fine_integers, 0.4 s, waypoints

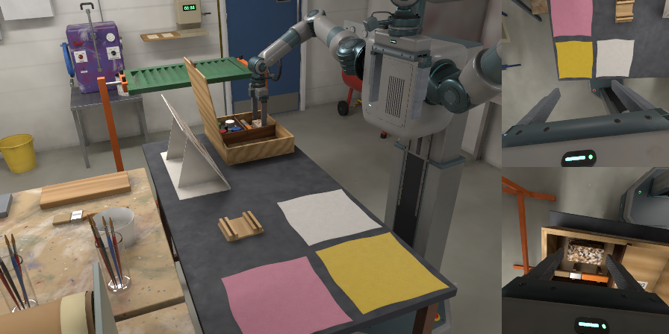R 262 -654 65, 0 0 -100, 11 99 0, 104. L 369 272 441, 0 0 -100, 0 -100 0, 128. Base. Camera 1091 976 791, -38 -80 -47, -89 45 -4
26186,-65413,6486,1691,31368,3,10378,36949,27224,44083,-31404,-8,10,12800,0,0,0

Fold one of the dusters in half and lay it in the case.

26154,-65464,17197,1693,31376,20,10378,36946,27233,44085,-31422,-8,10,12800,-5,13,0
